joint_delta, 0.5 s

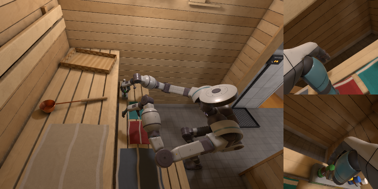R joints 87 47 -20 96 33 -90 22, 885 -479 113, -2 -14 -99, 98 -20 0, 17, tips 22 41 153, 30 78 154, 6 78 154. L joints 123 19 -72 103 45 -98 74, 814 -105 167, 0 0 -100, -100 0 0, 119, tips 22 14 152, 30 -130 154, 6 -130 154. Torso joints 122. Base. Camera 867 707 1230, -10 -71 -69, -99 4 11

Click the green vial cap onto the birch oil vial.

R495500500497498507499485t501508498i500494498m500497499 B500500500
